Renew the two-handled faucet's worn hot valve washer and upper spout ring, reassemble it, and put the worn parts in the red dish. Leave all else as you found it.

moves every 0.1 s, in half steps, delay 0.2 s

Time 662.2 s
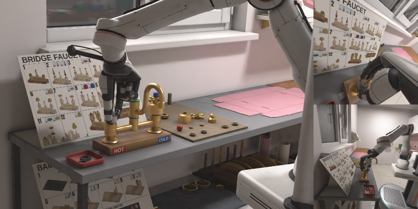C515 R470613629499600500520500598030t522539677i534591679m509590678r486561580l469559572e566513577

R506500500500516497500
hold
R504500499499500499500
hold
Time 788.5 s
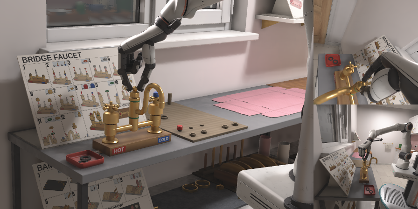C515 R486593644500600500400500506003t518549676i523583678m509564601r486559590l469558581e596502583

Rt499495500i501504499
Rt493498500i507502500
Rt487504500i512497500
Rt485508500i513492500
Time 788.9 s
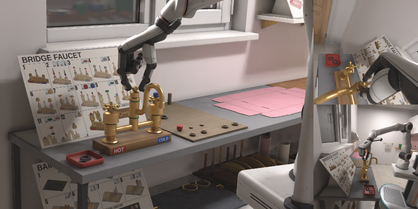C515 R486593644500600500400500506010t520544676i523586677m509564601r486559590l469558581e596502583

Rt490509500i508491500
Rt499509500i502492500
Rt505509500i496492499
Rt508508499i495492498
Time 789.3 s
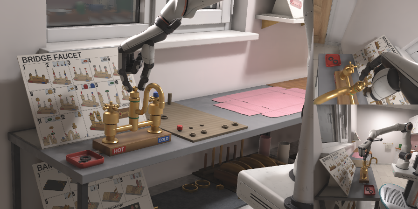C515 R486593644500600500400500506000t503552677i538579678m509564601r486559590l469558581e596502583

Rt507503500i496495498
Ri497496498
Rt507501500i496496498
Rt508501499i495496498
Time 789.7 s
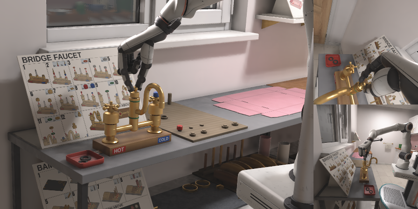C515 R486593644500600500400500506000t507557677i535577678m509564601r486559590l469558581e596502583

Rt510501499i494496498
Rt511502498i494496497
Rt511504498i494495497
Rt510505498i496494497
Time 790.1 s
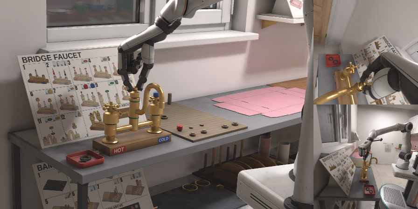C515 R486593644500600500400500506000t511552677i529581679m509564601r486559590l469558581e596502583

Rt508506498i498493498
Rt504497500i499501500
Rt502495500i499504500
Rt501494500i499504499
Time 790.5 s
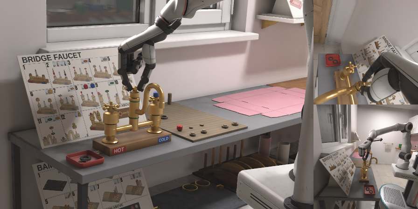C515 R486593644500600500400500506003t518549676i523583678m509564601r486559590l469558581e596502583

Rt496497500i504503500
Rt489502500i510499500
Rt485507500i514494500
Rt487509500i511491500
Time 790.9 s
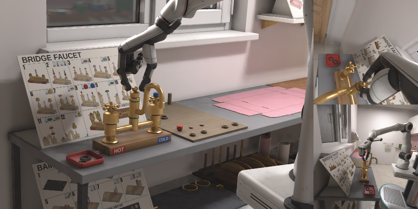C515 R486593644500600500400500506011t517543676i525587678m509564601r486559590l469558581e596502583

Rt495509500i505492500
Rt503508500i498492499
Rt508508500i495492498
Rt508504500i495494498
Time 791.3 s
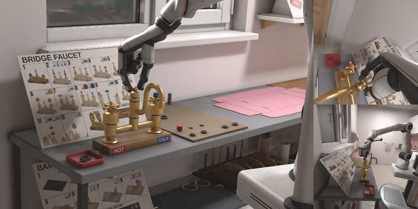C515 R486593644500600500400500506000t503554676i538577678m509564601r486559590l469558581e596502583

Ri496496499
Rt506502499i496496498
Rt508502499i496496498
Rt509502499i495496497
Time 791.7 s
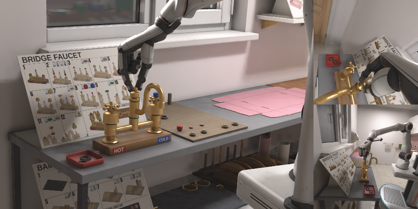C515 R486593644500600500400500506000t507556677i534577678m509564601r486559590l469558581e596502583

Rt510502499i494496498
Rt511503498i494495497
Rt510504498i495494497
Rt509506498
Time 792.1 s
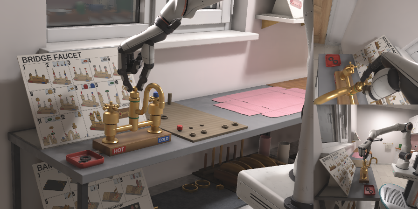C515 R486593644500600500400500506000t513551677i528581678m509564601r486559590l469558581e596502583

Rt505506498i499493498
Rt503502499i500497499
Rt502496500i499503500
Rt502494501i499505500
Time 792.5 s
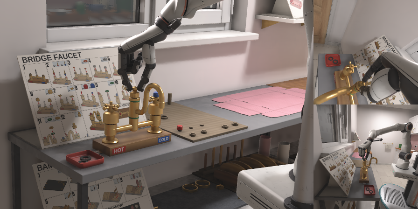C515 R486593644500600500400500506003t519549676i523583678m509564601r486559590l469558581e596502583

hold
Rt499497500i500503500
Ri501501500
Rt498500500
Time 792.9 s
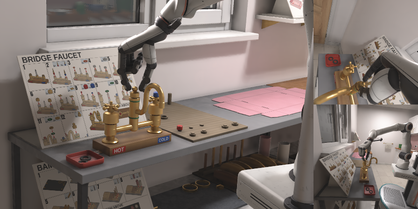C515 R486593644500600500400500506011t521543677i522587678m509564601r486559590l469558581e596502583

Rt501500500i499500500
Rt502501500i499501500m499499502r500499502l500499501
Rm499500502r499499502l500499502
Rm500500502r499499502
R503500500m500499502r500499502l501499502
R503502500
Rm500499502
Rl500500501
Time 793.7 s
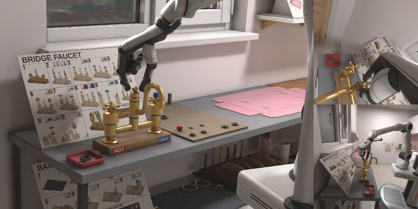C515 R486593644500600500400500506012t521543677i522589678m509563604r486558593l469556583e596502583

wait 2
Rt500504500i500497500
Rt500505500i500496500
Rt500505500i500496500
Rt500501500i500496500
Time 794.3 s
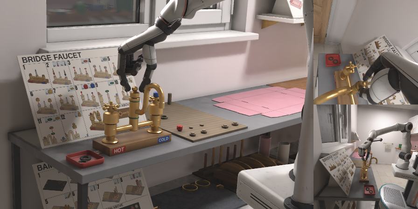C515 R486594644500600500400500506008t521546677i522587678m509562605r486557594l469556585e596502583

Rt500499500i500495500
Rt500505499i500496499m500500499l501500499
Rt501511497i501492497m500500496r500500496l501500497
Rt501517495i502487495m500499495l501500496
Rm500500495r500500496l501501496
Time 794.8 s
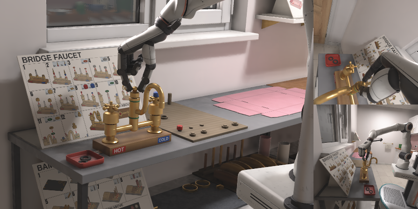C515 R486594644500600500400500506004t521548677i522583678m509562604r486557592l470556583e596502583

Ri502486495m500500495r500500496l501501496
Rm500500496r500500496
Rm500500496r500501496l500501497
Rm500500496r500501496l500501497
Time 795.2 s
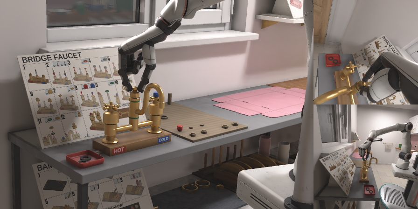C515 R486594644500600500400500506003t521549676i522583678m509562598r486557587l470557578e596502583

Rt502515496m500500496r500501496l500501497
Rm500500496r499501496l500501497
Rm500500496l500501497
Rm500501497r499502498
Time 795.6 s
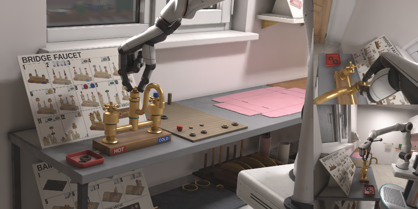C515 R486594644500600500400500506003t521549676i522583678m509562593r486558582l470558575e596502583

hold
hold
Rm500501499r500502499
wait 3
Rt501512496i502489496m500500501r500500501l500500501
Rt500498500i500502500m500500503r500499502l500499502
Rt499495500i501505500m500499504r500499503l501499503
Rt495497500i505503500m500499504r500499503l501499503
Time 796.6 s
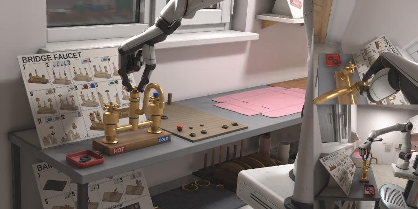C515 R486594644500600500400500506004t521549677i522583678m510564589r486561580l469559572e596502583

Rt489501500i510499500m500500503r500499503
Rt486506500i512495500m500500502l501500502
Rt489507500i510493500m500500502r500500502
Rt497509500i503492499m500500502l500500502
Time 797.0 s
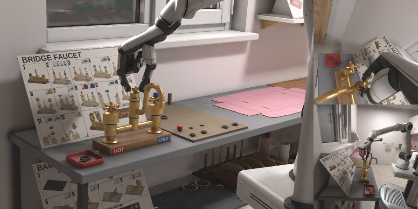C515 R486594644500600500400500506007t513546677i531585678m510564595r486559584l469558576e596502583

Rt507512499i497488497r500500502
Rt512514498i494486496m500500501
Rt513508499i494489497m500500501l501500501
Rt513508499
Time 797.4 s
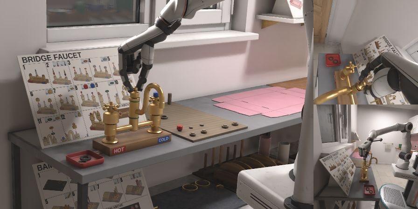C515 R486594644500600500400500506000t508556677i536577677m510564597r486559586l469558578e596502583

Rt513508498i495490496m500500501
Rt513510497i495489495r500500501
Rt513511496
Rt513513495i495488494
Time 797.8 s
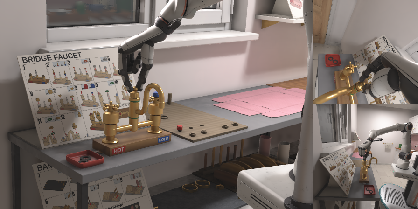C515 R486594644500600500400500506000t510553677i533579679m510564598r486559587l470558579e596502583

Rt513514495i496487494
Rt513515495i497486494m500500501
Ri499485495
Rt503499500i497501500
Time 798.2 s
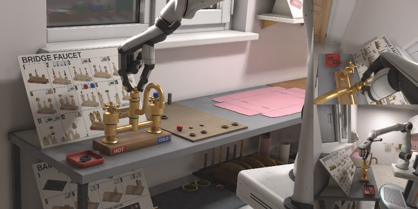C515 R486594644500600500400500506002t517550677i525582678m510564598r486559588l470558579e596502583

Rt501497500i499503500l500500501
Rt501495500i500505500
Rt498497500i503503500
Rt492500500i508500500
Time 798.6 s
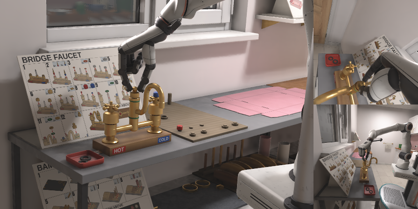C515 R486594644500600500400500506006t520547677i522584678m510564599r486559588l470558579e596502583

Rt487505500i512496500
Rt487508500i512493500
Rt494508499i506492499
Rt503510499i499490498
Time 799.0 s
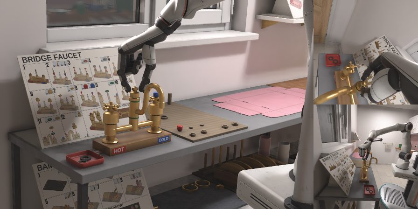C515 R486594644500600500400500506008t512546677i531585678m510564599r486559588l469558580e596502583

Rt510513498i494487496
Rt511513497i493486495
Rt513508499i495490497
Ri496490496
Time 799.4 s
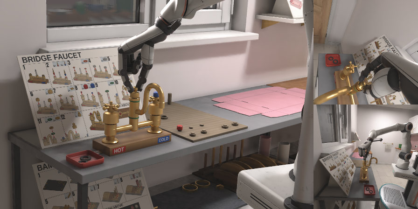C515 R486594644500600500400500506000t508556677i535577678m510564599r486559588l469558580e596502583

Rt514509498i496490496
Rt514510497i495489495
Rt514512496i495488495
Rt513513495i495487494
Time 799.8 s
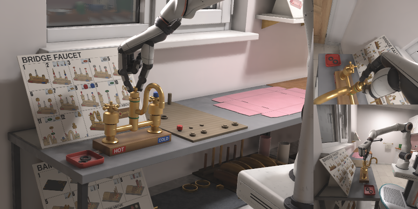C515 R486594644500600500400500506000t511553677i533579678m510564599r486559588l469558580e596502583

Rt513515495i496486494
Ri497485494
Ri499485495
Rt502498500i499502500
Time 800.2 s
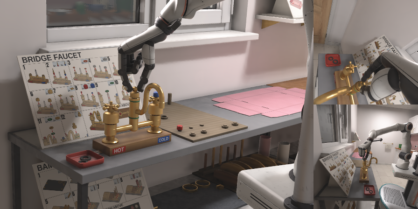C515 R486594645500600500400500506003t518549677i525582678m510564599r486559588l469558580e596502583

Rt501495499i500505499
Rt499496499i501505499
Rt495498500i506502500
Rt489503500i511498501
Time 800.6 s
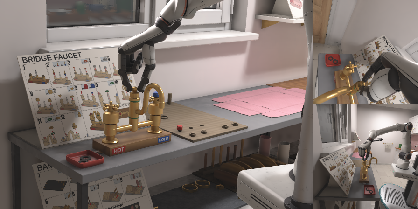C515 R486594644500600500400500506008t521546677i523585677m510564599r486559588l469558580e596502583

Rt487507500i513493500
Rt490508500i508492500
Rt499509500i502491499
Rt508512499i496488497
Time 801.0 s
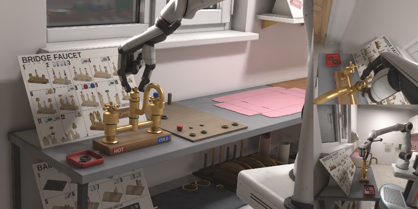C515 R486594644500600500400500506003t508549677i536582678m510564599r486559588l469558580e596502583

Rt512514497i493486495
Rt513508499i494490497
Ri495490496
Rt513509498
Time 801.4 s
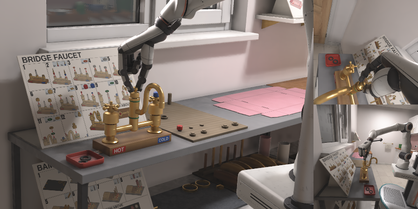C515 R486594644500600500400500506000t508556677i534577678m510564599r486559588l469558580e596502583

Rt513510497i496489495
Rt513511496i495488495
Rt514512495i495487494
Rt513514495i495487494
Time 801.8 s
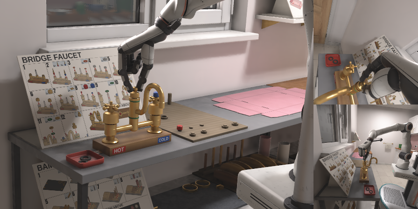C515 R486594644500600500400500506000t512552677i532580678m510564599r486559588l469558580e596502583

Rt512515495
Rt510516495i498485495
Rt503499500i498501500
Rt502496500i499504500
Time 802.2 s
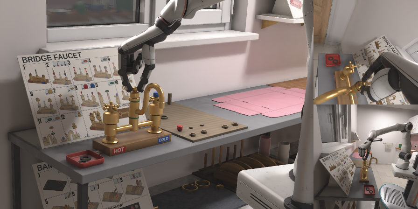C515 R486594645500600500400500506003t519549677i524582678m510564599r486559588l469558580e596502583

Rt500496500i500505500
Rt497497500i504503500
Rt490501500i509499500
Rt487505500i513495500
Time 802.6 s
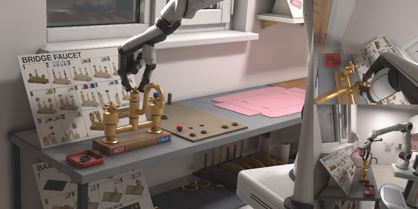C515 R486594644500600500400500506009t521545677i523587678m510564599r486559588l469558580e596502583

Rt488508500i511493500
Rt496509499i505492499
Rt505511498i498489497
Rt511514498i493486496
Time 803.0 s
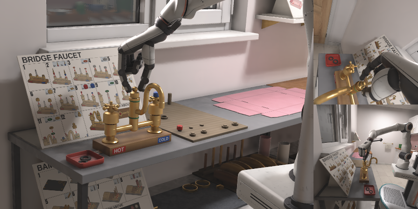C515 R486594644500600500400500506000t506551677i538581678m510564599r486559588l469558580e596502583

Rt513508499
Ri495490496
Rt513508499i496490496
Rt513510497i496490495
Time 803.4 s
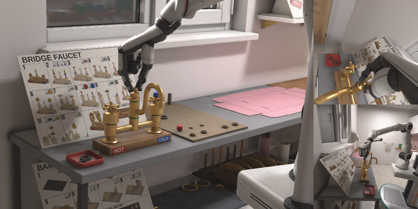C515 R486594644500600500400500506000t509556677i534577678m510564599r486559588l469558580e596502583

Ri495489495
Rt513512496i494488495
Rt513513495i495487494
Rt513514495i496486494
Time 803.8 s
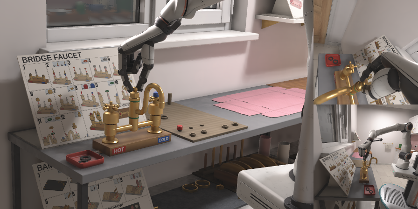C515 R486594644500600500400500506000t513552677i530580678m510564599r486559588l469558580e596502583

Rt511516495
Rt504499500i497501500
Rt503497500i499503500
Rt502495500i500505500
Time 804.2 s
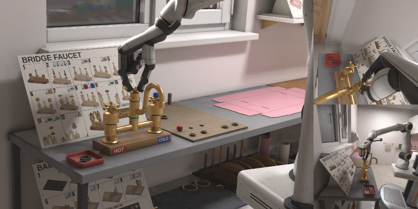C515 R486594644500600500400500506003t519549677i523582678m510564599r486559588l469558580e596502583

Rt499497500i502503500
Rt493499500i507501500
Rt487504500i511497500
Rt486508500i512493500
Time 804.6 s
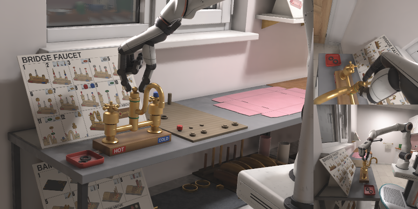C515 R486594644500600500400500506010t521545677i523587678m510564599r486559588l469558580e596502583

Rt492508499i508493499
Rt502510499i501491498
Rt510513498i495487496
Rt512514498i493486496
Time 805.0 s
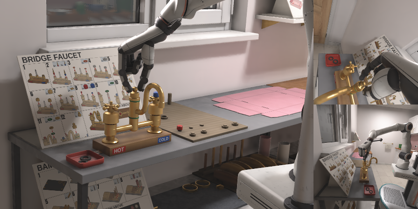C515 R486594644500600500400500506000t505551677i537580678m510564599r486559588l469558580e596502583

Rt513508499i495490497
Ri496490497
Rt513508498i495490496
Rt513510497
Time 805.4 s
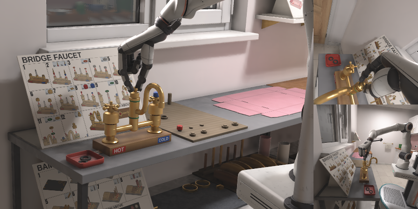C515 R486594644500600500400500506000t509555677i534577678m510564599r486559588l469558580e596502583

Rt514511496i495489494
Rt514513495i496488494
Ri495487494
Rt512515495
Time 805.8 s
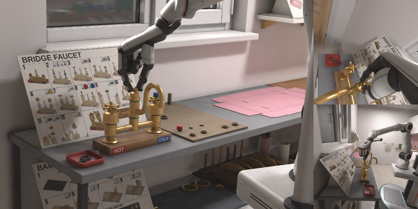C515 R486594644500600500400500506000t512552677i530580678m510564599r486559588l469558580e596502583

hold
Rt504498500i499502500
Rt502495500i499505500
Ri500505500
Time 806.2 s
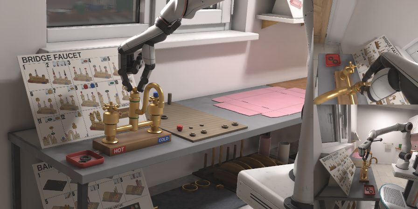C515 R486594644500600500400500506003t519549677i523582678m510564599r486559588l469558580e596502583

Rt496498500i505503500
Rt490502500i510499500
Rt486506500i512494500
Rt489507500i510493500
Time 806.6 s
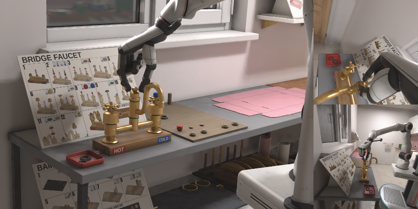C515 R486594644500600500400500506010t518545677i526587678m510564599r486559588l469558580e596502583

Rt497509499i503492499
Rt507512498i497489497
Rt512514498i494485496
Rt513508499i495489497
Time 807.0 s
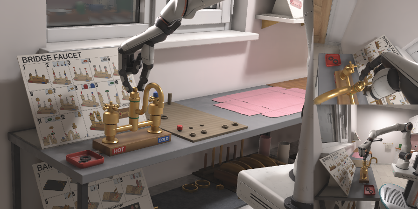C515 R486594644500600500400500506000t507554677i537578677m510564599r486559588l469558580e596502583

Ri495490497
Ri495490496
Rt513509497i495490495
Rt514510497i495489495
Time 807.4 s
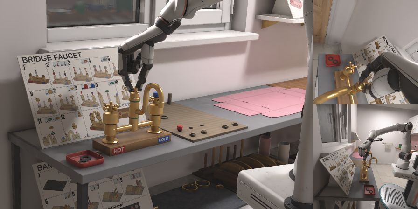C515 R486594644500600500400500506000t510555677i534577678m510564599r486559588l469558580e596502583

Rt514512496i495489495
Rt514513496i495487495
Rt513514495
Ri498486495
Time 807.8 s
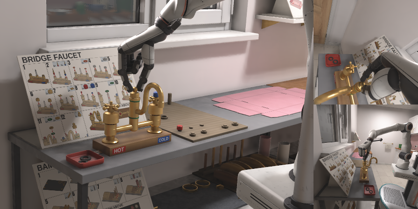C515 R486594644500600500400500506000t514551677i528581678m510564599r486559588l469558580e596502583

Rt504499500i497501500
Rt503496500i498504500
Rt502495500i499505500
Rt498497499i503504499
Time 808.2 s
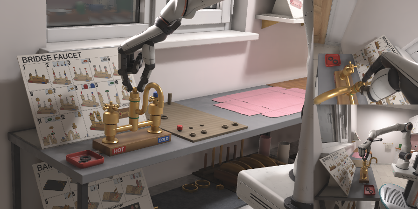C515 R486594644500600500400500506004t519548677i523583678m510564599r486559588l469558580e596502583

Rt492500500i509501500
Rt487505500i513496500
Rt487508500i512493500
Rt494508499i506492499
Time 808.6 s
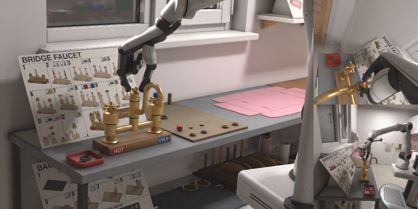C515 R486594644500600500400500506009t515545677i529587678m510564599r486559588l469558580e596502583

Rt503510499i498490498
Rt510513498i493487496
Rt511513498i493486495
Rt513508499i496490497
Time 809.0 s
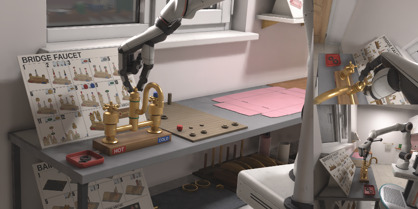C515 R486594644500600500400500506000t507555676i537577677m510564599r486559588l469558580e596502583

Ri496491497
Rt514509498i496490496
Rt513510497i495489495
Rt513511496i495488494
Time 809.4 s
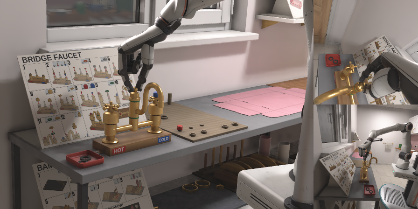C515 R486594644500600500400500506000t510555677i533578678m510564599r486559588l469558580e596502583

Rt514512495
Rt514514495i497487494
Ri497486495
hold
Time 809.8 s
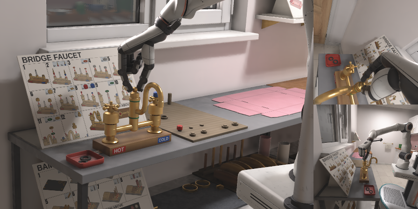C515 R486594644500600500400500506000t514551677i528581678m510564599r486559588l469558580e596502583

Rt503497500i498503500
Rt502495500i500505500
Rt500495500i501505500
Rt495498500i506502500
